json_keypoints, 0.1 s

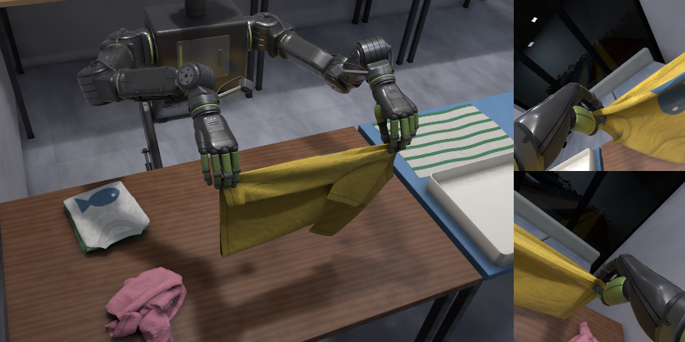R 706 -127 384, 37 1 -93, 93 0 37, 2, tips 16 42 123, 21 59 125, 4 58 125, -12 54 122, -28 57 109. L 710 260 385, 37 0 -93, -93 1 -37, 3, tips 16 -40 123, 20 -58 125, 4 -59 125, -12 -54 122, -27 -56 110. Base. Camera 1447 -396 1138, -67 30 -68, 36 93 6
{"right": {"points": [661.7, -128.6, 495.5, 696.3, -127.3, 380.0, 716.6, -127.3, 388.2], "thumb": [15.5, 41.7, 122.6], "index": [21.1, 58.9, 125.1], "middle": [4.1, 58.5, 124.6], "ring": [-12.0, 54.1, 122.0], "little": [-27.8, 56.6, 109.4]}, "left": {"points": [665.2, 259.8, 495.9, 699.3, 259.7, 380.3, 720.7, 259.5, 388.9], "thumb": [15.9, -40.4, 122.7], "index": [20.4, -57.8, 125.0], "middle": [4.0, -58.9, 124.6], "ring": [-12.3, -54.0, 121.5], "little": [-27.2, -56.5, 109.5]}, "base": [0.0, 0.0, 0.000]}

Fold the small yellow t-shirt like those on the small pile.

{"right": {"points": [671.6, -129.4, 481.3, 707.0, -128.1, 366.3, 725.6, -128.1, 373.7], "thumb": [15.7, 47.7, 120.6], "index": [20.5, 53.6, 123.4], "middle": [4.2, 56.9, 123.9], "ring": [-12.0, 54.4, 122.0], "little": [-27.6, 57.0, 109.5]}, "left": {"points": [675.2, 261.2, 481.7, 710.6, 261.1, 366.6, 729.1, 261.0, 374.0], "thumb": [16.0, -46.1, 120.7], "index": [20.2, -52.6, 123.1], "middle": [4.1, -57.8, 123.9], "ring": [-12.3, -54.3, 121.5], "little": [-27.1, -57.1, 109.6]}, "base": [0.0, 0.2, 0.000]}
